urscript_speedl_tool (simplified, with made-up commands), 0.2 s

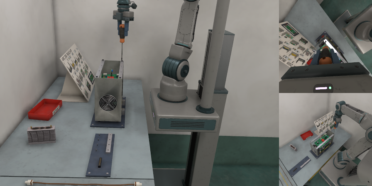R -80 230 1435, 0 100 0, 82 0 -57, 33. Base. Camera 639, 2 38 93, 100 -6 0

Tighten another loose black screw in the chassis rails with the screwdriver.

speedl(in_tool([-0.004, 0.012, -0.018, 0.00, 0.00, -0.08]), a=5)
rq_move(202)
set_base([0.000, 0.000, 0.00])
